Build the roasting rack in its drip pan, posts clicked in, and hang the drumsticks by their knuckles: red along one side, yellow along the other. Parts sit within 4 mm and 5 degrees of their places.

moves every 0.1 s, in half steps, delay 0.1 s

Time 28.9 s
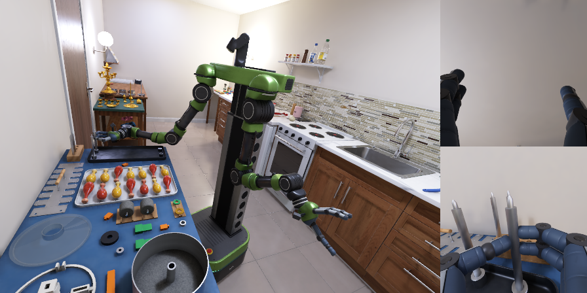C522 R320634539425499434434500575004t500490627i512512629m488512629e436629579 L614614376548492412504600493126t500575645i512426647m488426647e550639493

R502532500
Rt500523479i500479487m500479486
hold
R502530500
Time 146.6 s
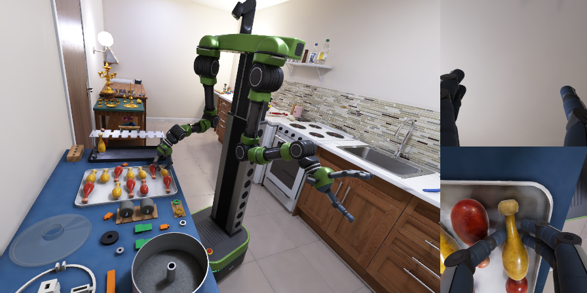C522 R435654510497599487587509548019t500482646i512518647m488518647e495596601 L614576375548492412504600493126t500575645i512426647m488426647e550602493

Ri500495500m500499499
Ri500494500
Ri500494500
Rt500502499i500499499m500498499
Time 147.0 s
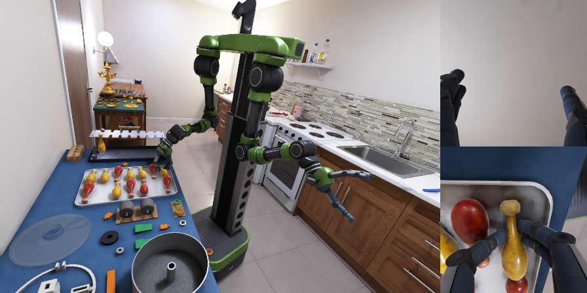C522 R435654510497599487587509548015t500482646i512512647m488517647e495596601 L614576375548492412504600493126t500575645i512426647m488426647e550602493

Rt500511496i500494497m500491498
Rt500520491i500488493m500485494
Rt500525488i500482491m500480492
hold
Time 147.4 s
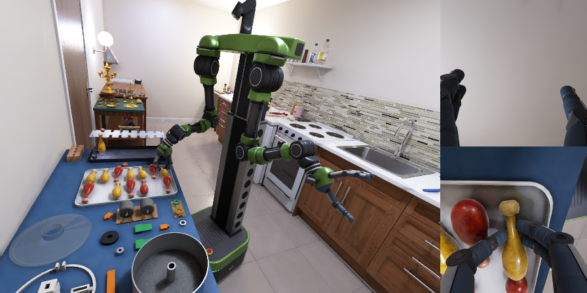C522 R435654510497599487587509548011t500485645i512510646m488516647e495596601 L614576375548492412504600493126t500575645i512426647m488426647e550602493

Rt500522489
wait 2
R500472502
R498444502
R484418503510500507500
